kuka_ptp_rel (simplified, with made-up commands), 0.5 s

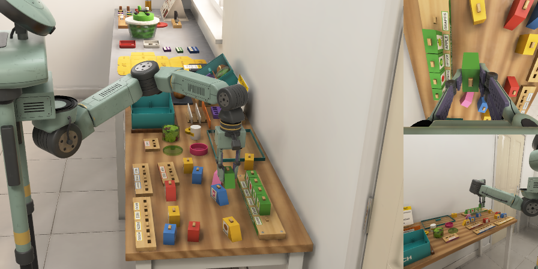R joints -34 108 85 95 71 93 32, 722 -144 127, -1 0 -100, -100 8 1, 31. Torso joints 593. Base. Camera 218 -1609 926, 25 88 -40, 96 -26 3

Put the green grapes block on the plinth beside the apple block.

PTP_REL {A1 19.80, A2 -1.76, A3 4.95, A4 -24.19, A5 2.69, A6 2.09, A7 7.63}
GRIP(0.0)
